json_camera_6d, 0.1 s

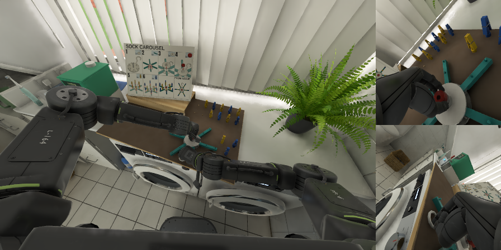R -17 158 598, -8 34 94, -83 -55 13, 0, tips 18 37 68, 14 40 105, 5 37 62, -9 34 56, -19 33 50. L 25 59 635, -1 66 75, -50 65 -58, 18, tips 13 -23 104, 20 -53 106, 4 -55 104, -8 -34 50, -18 -33 45. Base. Head 2 49. Camera 581, 0 -65 -76
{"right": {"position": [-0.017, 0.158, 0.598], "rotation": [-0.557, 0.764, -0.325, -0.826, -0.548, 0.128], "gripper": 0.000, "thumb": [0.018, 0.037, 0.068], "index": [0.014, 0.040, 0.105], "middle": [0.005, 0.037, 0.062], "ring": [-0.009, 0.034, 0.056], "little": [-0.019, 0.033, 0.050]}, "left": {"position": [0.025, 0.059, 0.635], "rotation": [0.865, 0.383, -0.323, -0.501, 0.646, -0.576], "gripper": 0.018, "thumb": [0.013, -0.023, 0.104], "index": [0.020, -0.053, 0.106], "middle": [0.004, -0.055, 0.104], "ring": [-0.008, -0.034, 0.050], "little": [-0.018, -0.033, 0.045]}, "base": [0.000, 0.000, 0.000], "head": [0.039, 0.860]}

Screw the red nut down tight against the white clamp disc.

{"right": {"position": [-0.017, 0.158, 0.599], "rotation": [-0.558, 0.764, -0.326, -0.826, -0.549, 0.128], "gripper": 0.000, "thumb": [0.017, 0.037, 0.067], "index": [0.014, 0.040, 0.105], "middle": [0.005, 0.037, 0.062], "ring": [-0.009, 0.034, 0.056], "little": [-0.018, 0.033, 0.051]}, "left": {"position": [0.024, 0.059, 0.635], "rotation": [0.566, 0.624, -0.540, -0.825, 0.422, -0.376], "gripper": 0.004, "thumb": [0.014, -0.043, 0.098], "index": [0.018, -0.041, 0.101], "middle": [0.004, -0.046, 0.101], "ring": [-0.008, -0.034, 0.049], "little": [-0.018, -0.033, 0.044]}, "base": [0.000, 0.000, 0.000], "head": [0.039, 0.860]}
